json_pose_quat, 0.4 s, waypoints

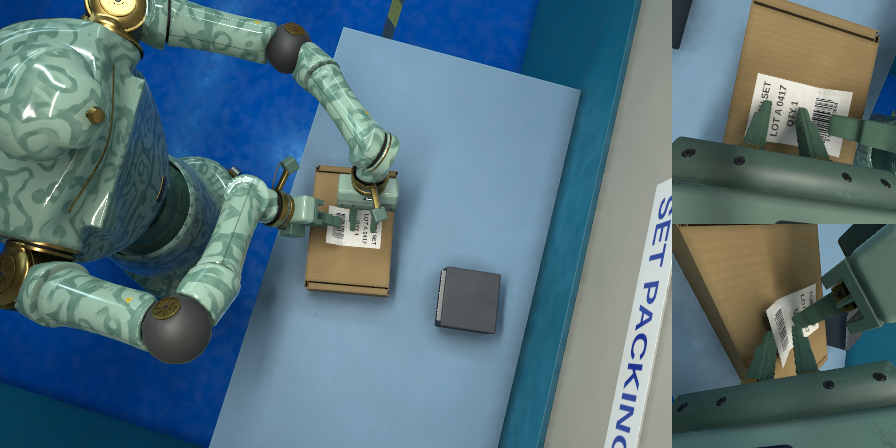R 539 -11 107, 69 10 -72, 71 10 70, 20. L 603 0 94, 4 -47 -88, -99 -13 3, 30. Base. Camera 608 -219 1241, -5 18 -98, 98 21 -1
{"right": {"position": [0.539, -0.011, 0.107], "rotation": [0.245, 0.607, 0.701, 0.284], "gripper": 0.020}, "left": {"position": [0.603, 0.000, 0.094], "rotation": [0.169, 0.732, -0.636, 0.175], "gripper": 0.030}, "base": [0.000, 0.000, 0.000]}

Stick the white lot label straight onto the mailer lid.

{"right": {"position": [0.521, -0.044, 0.143], "gripper": 0.060}, "left": {"rotation": [0.146, 0.728, -0.642, 0.191]}, "base": [0.000, 0.000, 0.001]}
